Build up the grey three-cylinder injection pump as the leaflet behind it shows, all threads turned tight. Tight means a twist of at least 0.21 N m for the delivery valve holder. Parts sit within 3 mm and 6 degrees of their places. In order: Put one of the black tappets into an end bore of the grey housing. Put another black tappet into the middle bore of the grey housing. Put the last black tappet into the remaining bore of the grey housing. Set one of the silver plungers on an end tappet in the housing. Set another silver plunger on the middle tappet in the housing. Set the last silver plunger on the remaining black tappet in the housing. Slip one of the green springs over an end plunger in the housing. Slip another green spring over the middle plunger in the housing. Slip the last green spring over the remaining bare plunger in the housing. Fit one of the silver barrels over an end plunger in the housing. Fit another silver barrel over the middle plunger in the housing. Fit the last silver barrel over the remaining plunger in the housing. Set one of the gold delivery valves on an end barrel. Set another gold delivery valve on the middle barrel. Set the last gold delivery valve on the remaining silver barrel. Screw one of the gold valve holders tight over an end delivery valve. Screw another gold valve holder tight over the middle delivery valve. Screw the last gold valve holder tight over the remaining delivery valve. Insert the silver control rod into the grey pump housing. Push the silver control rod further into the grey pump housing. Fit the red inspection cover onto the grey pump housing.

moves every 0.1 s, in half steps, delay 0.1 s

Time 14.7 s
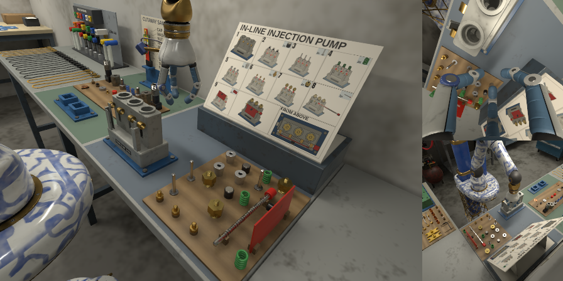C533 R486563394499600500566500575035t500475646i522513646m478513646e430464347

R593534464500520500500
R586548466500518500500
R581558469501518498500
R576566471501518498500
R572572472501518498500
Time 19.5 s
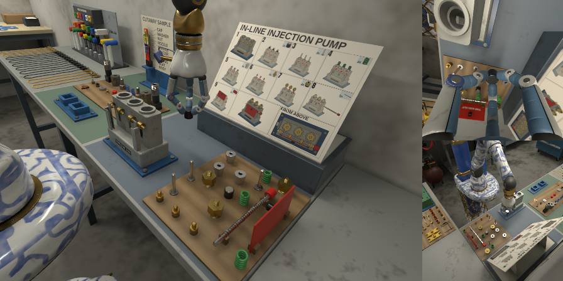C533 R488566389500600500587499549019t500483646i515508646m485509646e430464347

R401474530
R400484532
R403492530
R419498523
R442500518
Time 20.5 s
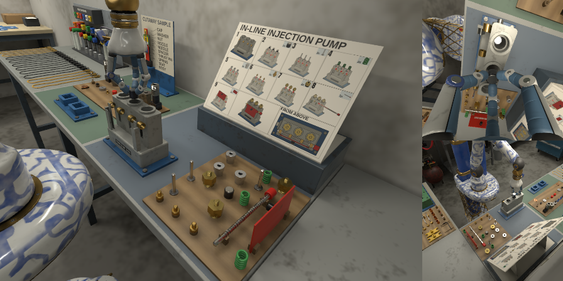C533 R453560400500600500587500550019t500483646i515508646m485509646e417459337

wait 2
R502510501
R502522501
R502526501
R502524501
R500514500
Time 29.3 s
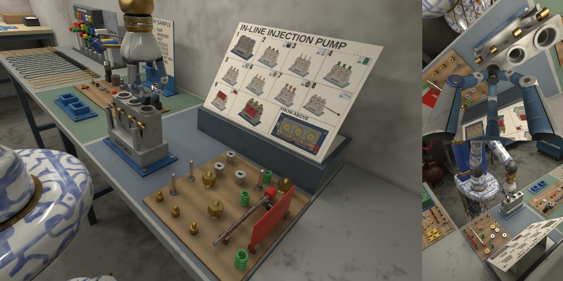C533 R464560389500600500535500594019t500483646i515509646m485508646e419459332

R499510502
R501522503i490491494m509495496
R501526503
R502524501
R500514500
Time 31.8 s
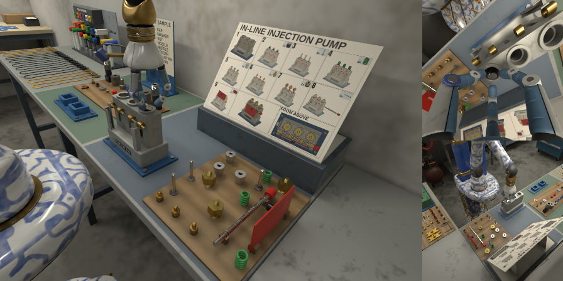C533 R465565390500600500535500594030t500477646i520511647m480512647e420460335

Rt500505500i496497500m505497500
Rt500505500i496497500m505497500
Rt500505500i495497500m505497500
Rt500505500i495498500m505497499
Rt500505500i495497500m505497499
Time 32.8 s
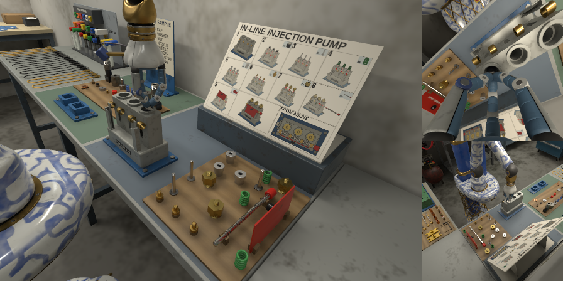C533 R465564390500600500535500594000t500492647i507504648m493504648e420460335

R498502499t500505497m507496496
R496506499t500505498
R496510499
R496508499
R498500499
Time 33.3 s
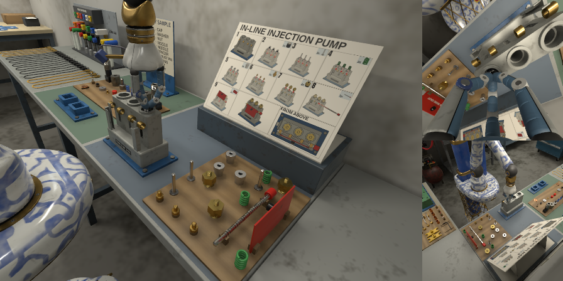C533 R464566390500600500535500594000t500492647i507504647m494504647e420460335

R499492497
R501492498t500500499i499499498m501499498
Rt500491499i507504499m493504499
Rt500485500i513508500m487508500
Rm487508500
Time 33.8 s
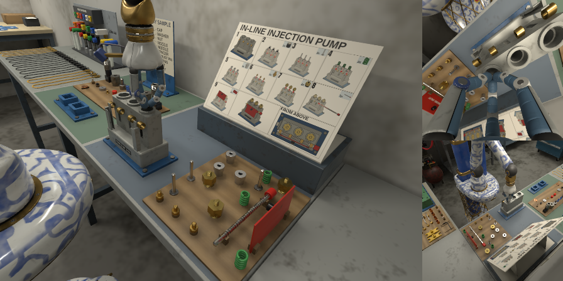C533 R464565389500600500535500594007t500487646i510505646m491505646e420459335

Rt500492500
Ri504502500m496502500
Rt500499500
hold
hold
R516488488t500505500i495497500m504498500
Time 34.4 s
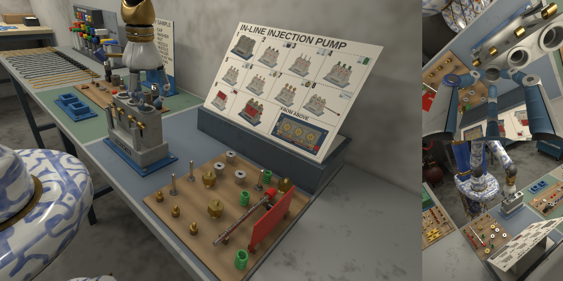C533 R464565389500600500535500594031t500476647i520512647m480512646e420459335

R536478473
R553484458t500504500i496498500m504498500
R565498451t500504499i495497498m504497499
R570516449t500501500i499500500m501499500
R568532450498500499500
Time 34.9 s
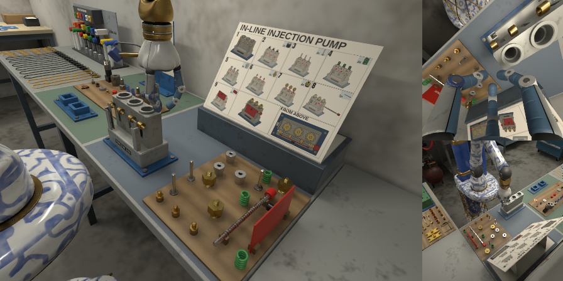C533 R477563380500600501535499594018t500483646i514508646m485509646e422459333

R560550456
R552562462
R544570468i501500500
R536572473e544524539
R527560481
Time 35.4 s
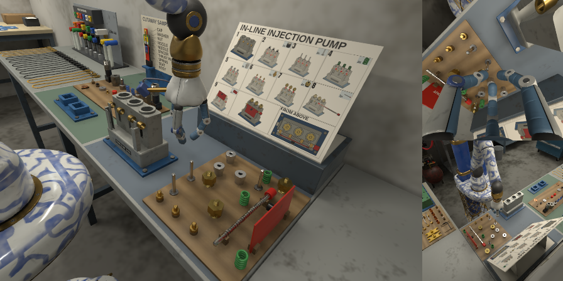C533 R492579369499600500535500594019t500482647i515509647m485509646e433463341

R517542486
R509522492
R503508497
hold
hold
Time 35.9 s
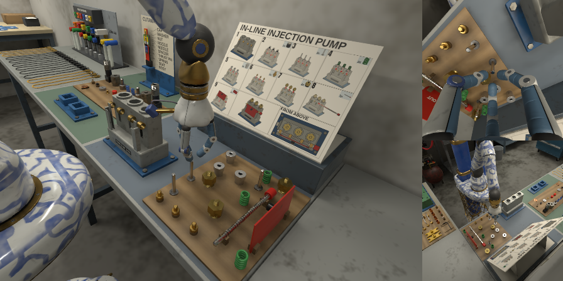C533 R495587366500600500535500594020t500482647i516509647m485509646e440467346

hold
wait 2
R498512499
R497526501
R497528501
R498524499
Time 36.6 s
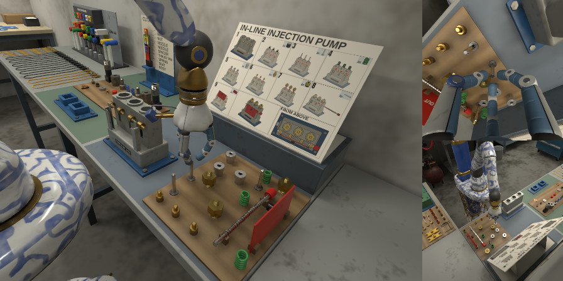C533 R495590367500600500535500594020t500482647i516509647m485509646e441468347

R499514497
hold
hold
Rt500503500i497499500m502499500
Rt500505500i495498500m504498500
Rt500505500i495497500
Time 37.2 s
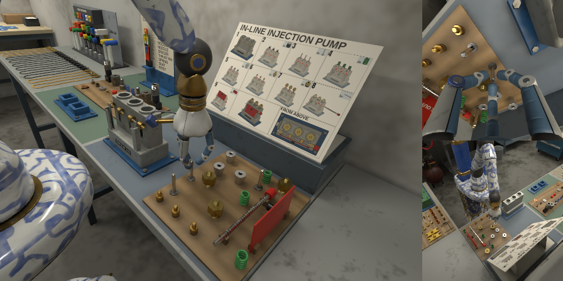C533 R495593366500600500535500594017t500484647i514508647m485508646e443469348

Rt500505500i495497500m504498500
Rt500505500i495497500m504498500
Rt500505500i495497500m504498500
Rt500501500i498499499m501499500
Rt500504498i494496496m505497497
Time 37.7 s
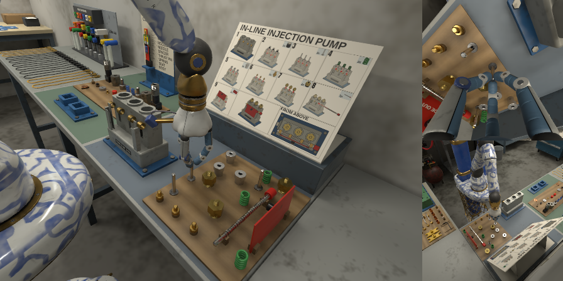C533 R495593366500600500535500594006t500490648i509506648m490506647e443469348

Rt500507495i491494493m509495494
Rt500507496
Ri492495495
Rm507496496
hold
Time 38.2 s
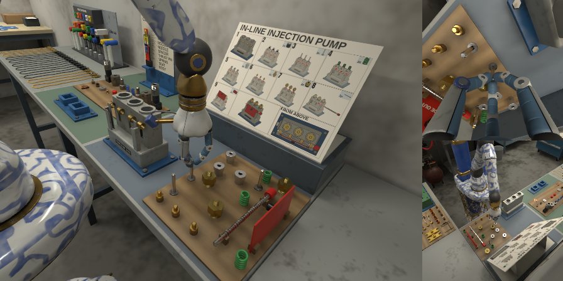C533 R495593366500600500535500594004t500490646i508505646m490505646e443469348

hold
R494464505
R488428511
R475412519
R466410529
R460408534
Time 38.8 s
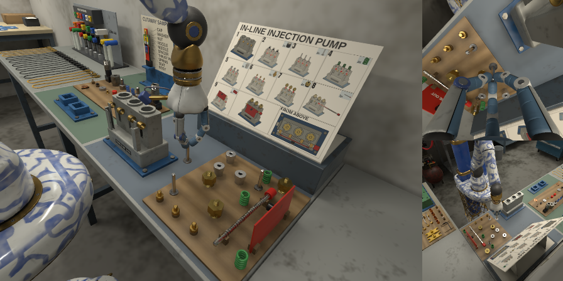C533 R491578370500600500535500594004t500490646i508505646m490505646e435464343

R460408536
R457410537
R454416540
R446426546
R437440554
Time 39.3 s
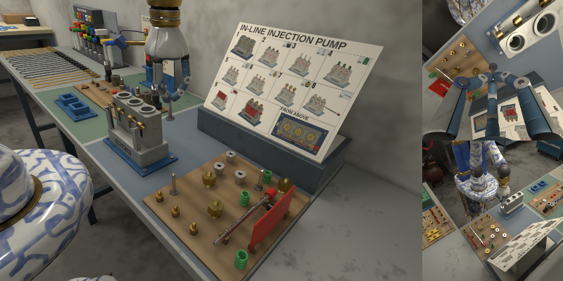C533 R478553380501600500535500594004t500490646i508505646m490505646e422459332

R430460562
R424476569
R422490570
R420498569
R420506567
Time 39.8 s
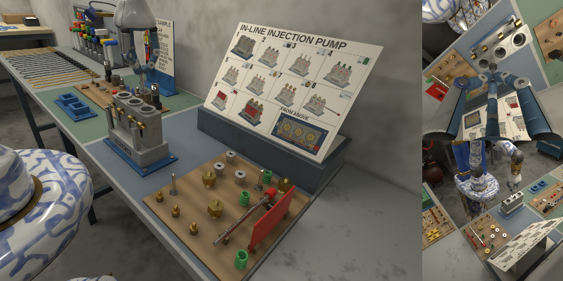C533 R458545398501600499535500594004t500490646i508505646m490505646e417458331

R425512565
R445520548
R469524526
R488516511
R496506505
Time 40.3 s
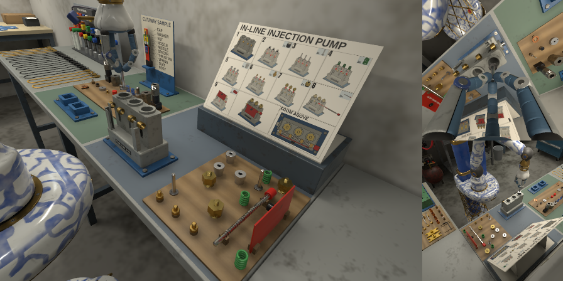C533 R443550410500600499535501594004t500490646i508505646m490505646e416460338

hold
hold
R501500498
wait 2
R501514498i492496496m508496496
R499530497
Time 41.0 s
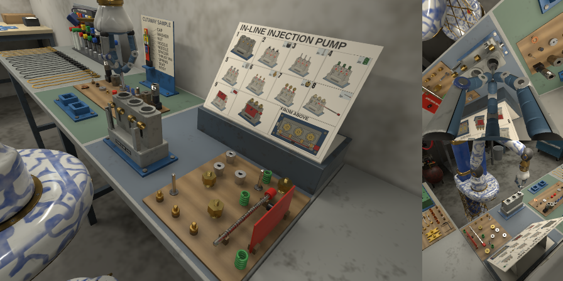C533 R443551410500600500535500594004t500490646i508505646m490505646e416460338

R498536499
R498536499
R500534500
R500534500
R500534500
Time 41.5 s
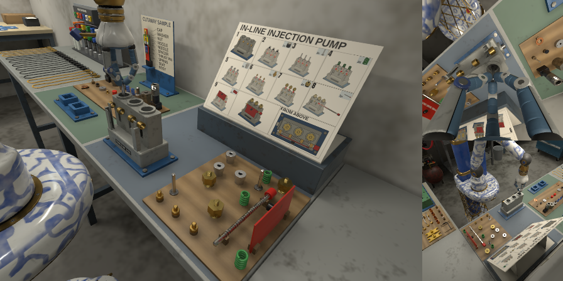C533 R442560410500600499535500594005t500491646i509505647m490506646e417461341

R500528500
R500516500
hold
hold
hold
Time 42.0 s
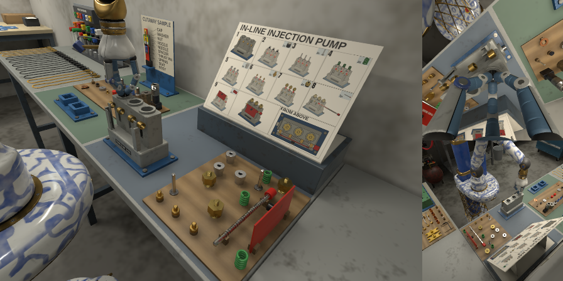C533 R442566410500600500535500594005t500491646i509505647m490506646e418462344

Rt500503498i496498498m504498498
Rt500499500i499500500m501500500
Ri501500500m499500500
Rt500499500i501501500m499501500
Rt500498500i502501500m498501500
Rt500497500i502502500m498502500
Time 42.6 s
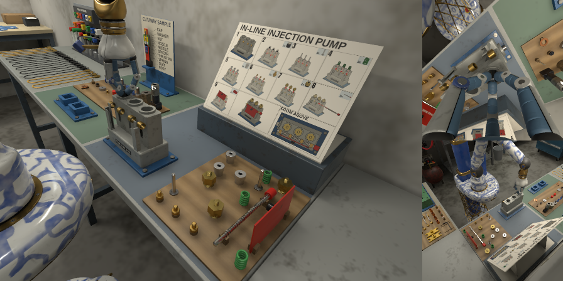C533 R442566410500600500535500594008t500489647i510506647m489506647e418462344

Rt500496500i503502500m498501500
hold
hold
Ri501500500
hold
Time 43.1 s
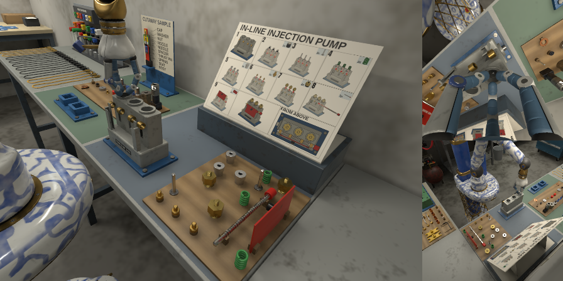C533 R442566410500600500535500594015t500484647i513508647m487508647e418461344

hold
hold
hold
hold
hold
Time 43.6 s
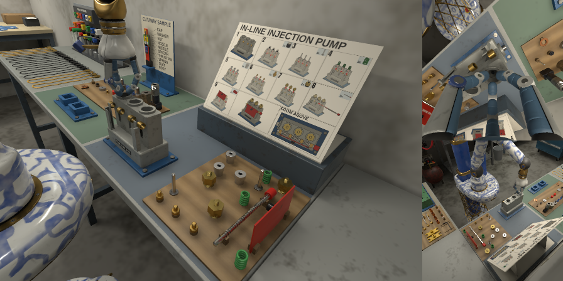C533 R442566410500600500535500594015t500484647i513508647m487508647e418461344

hold
R510470487
R522444469t500498500i502501500m498501500
R541456444
R555486425t500498500m498501500
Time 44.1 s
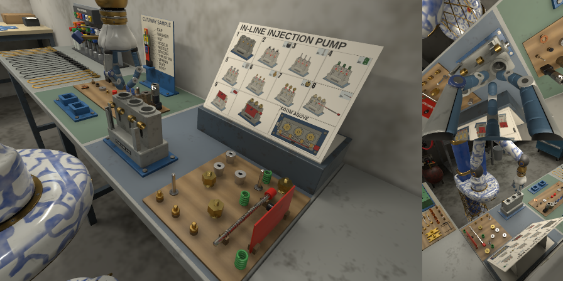C533 R446559405500600500535500594017t500483647i514508647m486508647e417460339

R562500417
R563500413
R563506413
R562514415
R561528418
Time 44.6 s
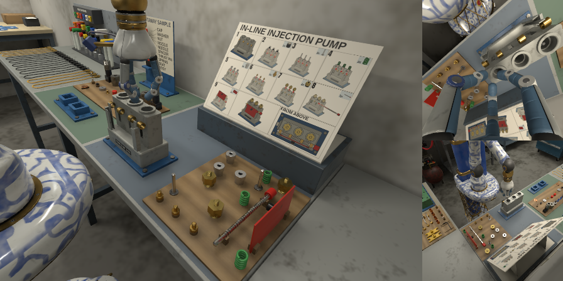C533 R463559382500600501535500594020t500482647i515509647m485509647e417458327

R557542424
R553558431
R549570436
R543576442
R540576445
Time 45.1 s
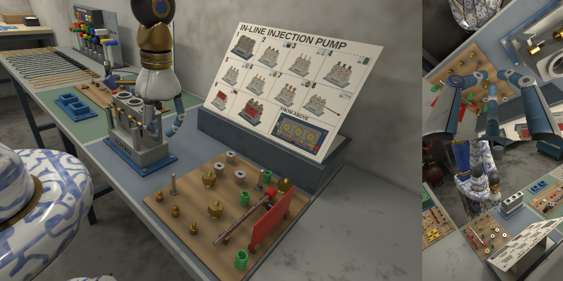C533 R478574363499600500535500594020t500482647i515509647m484509647e422459330

R533564456
R525546468e535514530
R514524483
R504508495
R501502498
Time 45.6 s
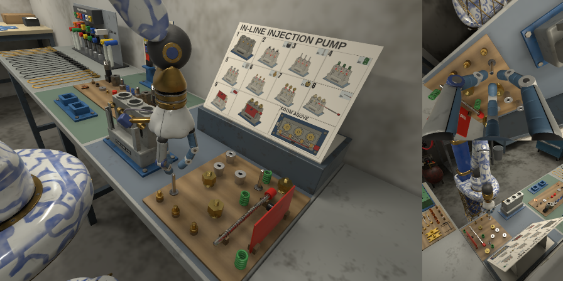C533 R485587354500600500535500594020t500482647i515509647m484509647e433462338

R500500500500498500500
hold
R500500500500500500500
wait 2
R500512500
R501526498
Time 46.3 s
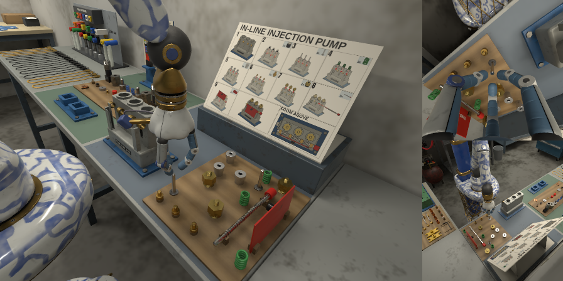C533 R485587354500600500534500594020t500482647i515509647m484509647e433463338

R503528499
R500524500
R500514500
hold
R500500500
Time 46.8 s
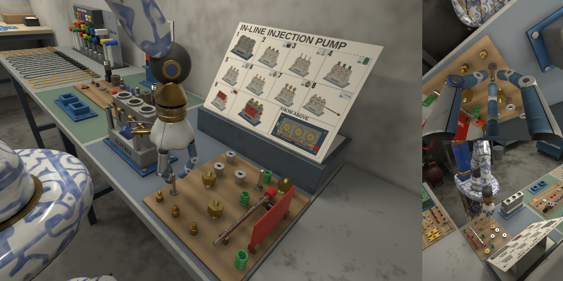C533 R485593353500600500534500594020t500482647i515509647m484509647e437465341

Rt500503500i497498500m503499500
Rt500505500i495497500m504498500
Rt500505500i495497500m504497500
Rt500505500i495497499m505497500
Rt500505500i495497499m505497500
Rt500505500i495497500m505497500
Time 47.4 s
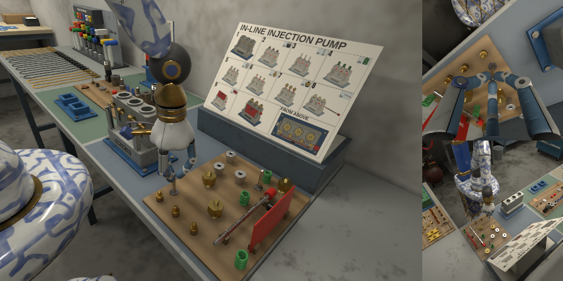C533 R485593353500600500534500594008t500488647i510506647m489506647e437465341

Rt500502499i497498498m503499498
Rt500504497i493496495m507496495
Rt500507496i491495494m509495494
Ri492495495
Rt500506497
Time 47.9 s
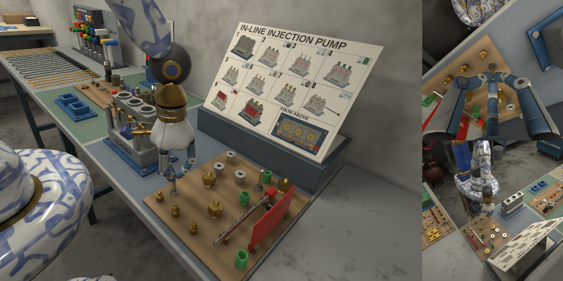C533 R485593353500600500534500594005t500489647i508505646m491505646e437465341

hold
hold
R496462505
R493424510
R483408520
R477406533
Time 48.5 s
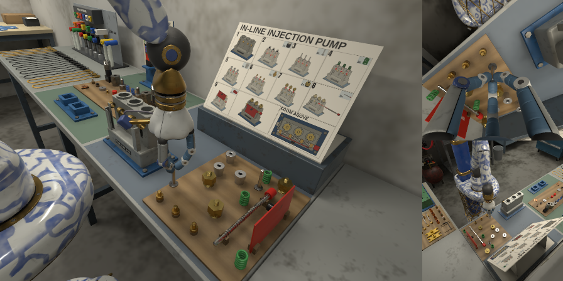C533 R484585355500600500534500594004t500490646i508505646m491505646e431462337

R474402538
R472402537
R470406543
R467412551
R459428563
